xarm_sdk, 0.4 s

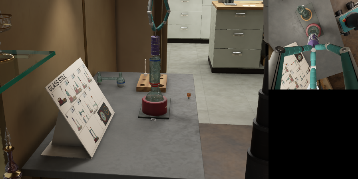R 482 -175 397, 0 0 -100, -52 86 0, 9, tips 0 -10 199, 10 6 199, -10 6 199. Base. Camera 510 1367 648, 4 -94 -33, -100 -4 -1
arm.set_servo_cartesian([481.5, -175.1, 396.6, -179.9, 0.0, -148.9])
arm.set_gripper_position(46)
arm.move_thumb(0.0, -10.1, 198.6)
arm.move_index(9.8, 5.7, 198.7)
arm.move_middle(-10.3, 6.0, 199.1)
base.move(0.0, 0.0, 0.0)

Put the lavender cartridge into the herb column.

arm.set_servo_cartesian([483.6, -175.3, 382.9, -179.9, 0.0, -149.1])
arm.set_gripper_position(0)
arm.move_thumb(0.0, -4.5, 196.6)
arm.move_index(0.9, 0.8, 195.9)
arm.move_middle(-2.5, 1.9, 196.2)
base.move(0.0, -0.2, 0.0)
